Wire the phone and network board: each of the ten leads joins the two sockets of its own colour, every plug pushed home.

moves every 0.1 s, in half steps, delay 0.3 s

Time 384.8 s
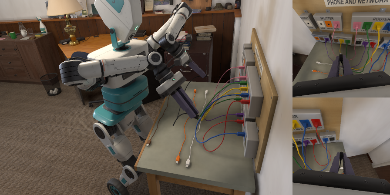C532 R534633420555575462443500418014e425580425 L560633501567574498497500400014e544566570

R585468486500480498500e565506512 L570472443500516500500
R591486478e579510519 L585484456500508498500
R584504474 L586502466
R559540480 L563540480
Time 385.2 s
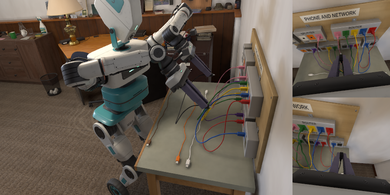C532 R545624421563574477465500406014e429580425 L564624484564575482472500404014e545567568

R533574488 L535576490
R515592491 L518594495
R508596495 L508596497
R508594497 L508596497
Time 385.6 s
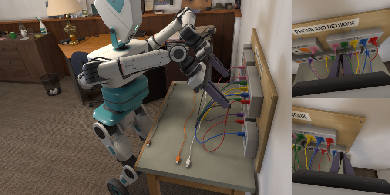C532 R563625416563575480469500405014e445584429 L582625476563575479469500405014e549573564

R510590497e514530495 L510592493
R516584495e522530501 L513584487
R522576493 L519576483
R531562490 L529562480
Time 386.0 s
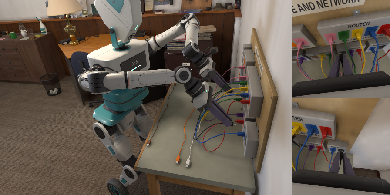C532 R566646415564574479469500405014e448592426 L585646475564574479469500405014e553581562

R535544490 L533544482
R522522495 L521522491
R506506498 L506506498
hold
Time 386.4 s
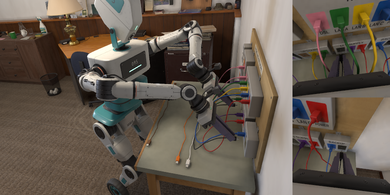C532 R571663413564574479469500405014e454600427 L589663471564574480469500405014e556590556

hold
hold
hold
hold
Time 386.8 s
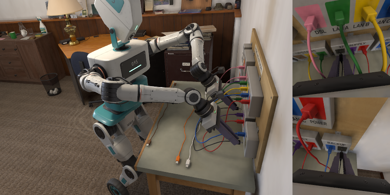C532 R574666413564574479469500405014e457603428 L592666470564574479469500405014e556592555

hold
R504500498 L504500500
R508498497 L508500497
R512500497 L512500497
R512500497 L510500495
R510500497 L510500495
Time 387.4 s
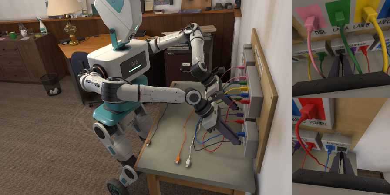C532 R574666412564574479469500405014e457603428 L592666470564574479469500405014e556592555

R510500497 L510500495
R512500495 L512500497
R514500495 L518500495498500500500
R516500493 L520500493
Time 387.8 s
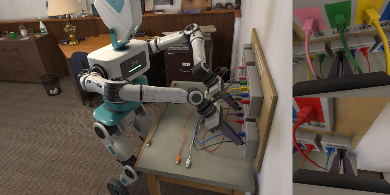C532 R576666412563575479469500405014e459604429 L594666469564574480469500405014e556593555

R518500493 L520500493
R522500493 L523500490
R525500490 L523500490
R523500490 L523500490
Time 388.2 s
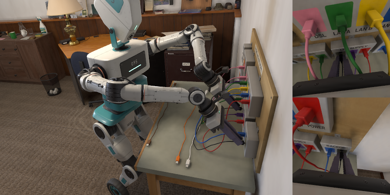C532 R577666411562575480469500405014e461605431 L595666469563575480469500405014e556594554

R525500490 L527500490
L529500490
R525500490
hold
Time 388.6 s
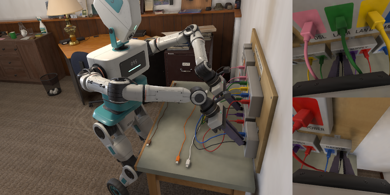C532 R578666411562576480469500405014e463606432 L596666469562576480469500405014e556595554

hold
R514500495 L516500493
R504500498498500494511 L504500498498500496511
R502500500 L502500498498500496500
hold
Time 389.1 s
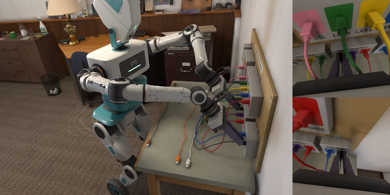C532 R578666411562576480469500405014e463607432 L596666469562576480469500405014e556595554

hold
L502500500
hold
R496496500 L498498502
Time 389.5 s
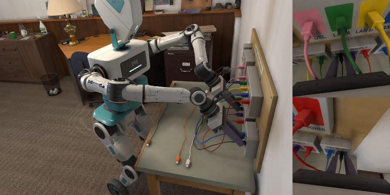C532 R579666411563575479469500405025e461605431 L597666469563575480470500405025e556594554

R474474508 L486490505
R449452513 L474478508
R429438517500502500500 L461466513
R421440513502508500497e426440479 L455462515
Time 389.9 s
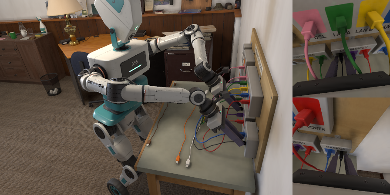C532 R577665411563575479469500405025e461605430 L596666469563575480469500405025e556594555

R418456497502520500500e433446486 L453460515
R419476481500530502500 L453460515
R424492471500536502500 L453462515
R430502467500538502500 L453460515
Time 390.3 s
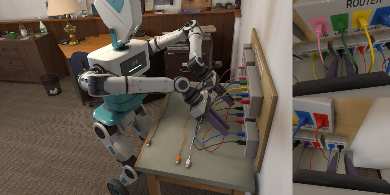C532 R562652414563574476465500406025e447594425 L587658472564574479469500405025e555589557

R432504466500538502500 L453460515
R430504467500538502500 L453460515
R428506471500538500500 L453462517500498500500
R426506473500538500500 L453462519500494500500
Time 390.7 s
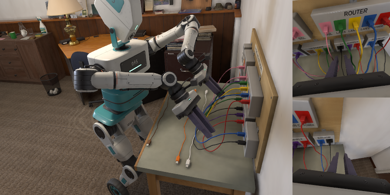C532 R545651408554574460441500420022e436587424 L576649475564574479469500405025e553582560

R424506475500538502500 L459468523502488500500
R422504475500538502500e478488501 L468478524502482500500
R422504477500538500500e478486503 L476490524500478502500
R420504479500538500500e478504495 L483498523500476502500
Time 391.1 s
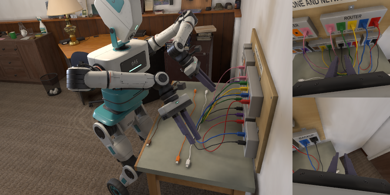C532 R528652401540574446420500440022e430585423 L566641479564574481472499404025e550576561

R419506483500538502500e477518487 L489502521500476500500
R419506485502538502500 L491506519500476500500
R419504487500538502500 L493510518500478500500
R417504491500538502500 L495514518500478500497
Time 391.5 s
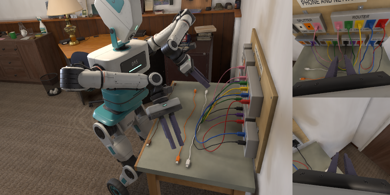C532 R508653396521574436405500469022e423585422 L561639485566574494491499400025e545573557

R417506493500538500500 L495516516502478500500
R418506495500536500500 L497518514502478500500e489502479
R418504497500536502500 L497520516500476500500
R416504502500538502500 L497520516498476500500
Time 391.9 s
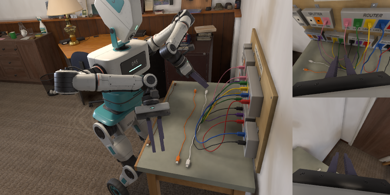C532 R492654394504574433400500494022e419586421 L560641489567575504507499400025e544573554

R418504503500538502500 L497522516500478500500
R418504505500538500500 L497522514500478500500
R418506507500538500500e474502500 L495522512500478500500e489502481
R421506511500538502500 L495522512500478500500e481494479
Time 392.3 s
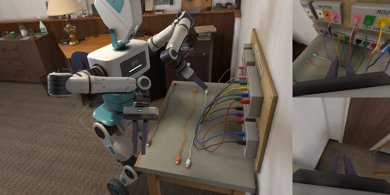C532 R474655394485574435403500522022e413587420 L559645492565575516524500403022e542575549

R421504513500538502500 L495522514500478500500e485500481
R423504515500538500500 L493522515500478500500
R425504517500538500500 L491522513500478500500
R431504517500536502500 L489520513500478500500
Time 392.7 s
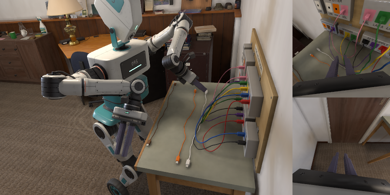C532 R456656396467574442413500549022e407588420 L558650495561574527541500409022e540575545

R451504513500526502500 L491516511500480500500
R469502510500516502500 L491514509500482502500
R478500507500510500500 L492510507500486500500
R482500505500510500500e490498503 L494506504500492500500
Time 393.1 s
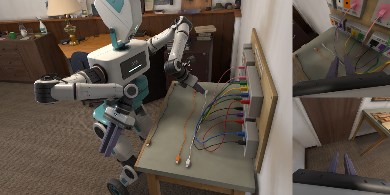C532 R440657400452574453430500571022e400592420 L556655498556574537556499417022e539578541

R488500503e494496502
Re500496502
L502500500500500500500
hold
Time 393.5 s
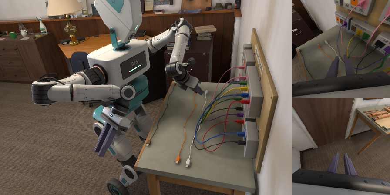C532 R435657401449574457436500577022e397593420 L554657500552574542563500422022e539580539

L500500500
hold
B500500503
B500500513
B500500526
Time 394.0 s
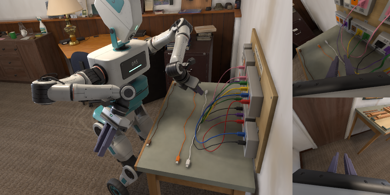C532 R435657401448574457436500577022e397593420 L554657500552575542563500422022e539581539

R502500502 L502500502 B500500540
L502500504 B500500551
R502500500 B500500560
R502500500 B500500567
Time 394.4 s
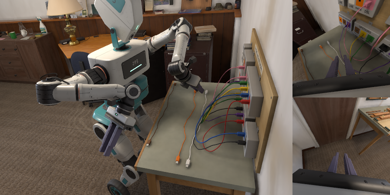C532 R446657401452574453430500572022e406593417 L558657508549574546569500427022e539581546

R502500500 L500500500500498500500 B500500571
B500500572
B500500571
B500500568
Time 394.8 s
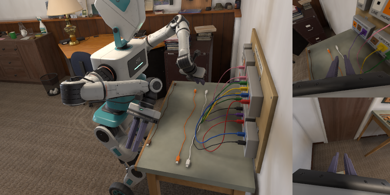C532 R475657405462574445417500556022e433592413 L563657533538575555582500443022e537580566

B500500561
B500500552
B500500541
B500500528
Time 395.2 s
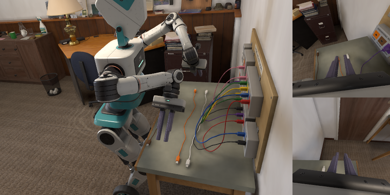C532 R501657414473574438408500540022e456592413 L563657556527575561592500460022e533581582

R498500498 L500500498 B500500514
R496500498 L500500496500502500500
hold
hold
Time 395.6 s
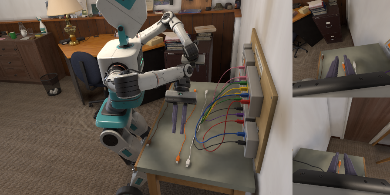C532 R516657421480574436404500529022e474592416 L562657570520575564596500471022e527581594

hold
R500524500 L500524500
R498550500 L500550498
R496566500 L502566498
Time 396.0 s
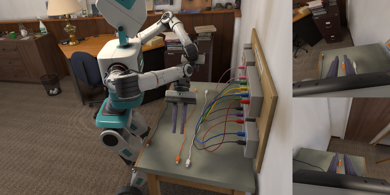C532 R515657421481574436404500529022e473593416 L561657569520575563595500469022e527581593

R496572498 L502572498
R496574500500502500500 L502574500
R498572500 L502572498500502500500
R498560500 L502560498
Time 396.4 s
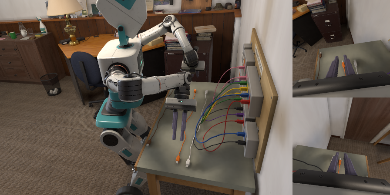C532 R515670421480574435404500529022e476597416 L562670569520574564595500470022e530588591

R498544500e508524497 L500544498
R500524500e500520494 L498522500
L500506500
hold
